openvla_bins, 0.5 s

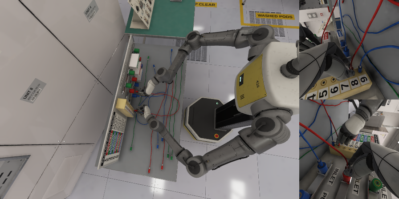R -81 -59 1019, -82 4 58, -16 94 -29, 1, tips 16 39 135, 17 62 136, 7 48 68, -11 47 60. L -96 90 1067, -82 4 58, -16 94 -30, 1, tips 16 -38 135, 17 -62 136, 7 -48 67, -11 -46 60. Base. Camera 1877, -7 -31 -95

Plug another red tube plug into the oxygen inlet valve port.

122 125 129 128 128 128 0 128 130 127 129 127 128 128 128 128 128 128 128 122 128 128 128 128 128 0 129 124 126 129 131 126 128 128 129 128 128 128 128 128 128
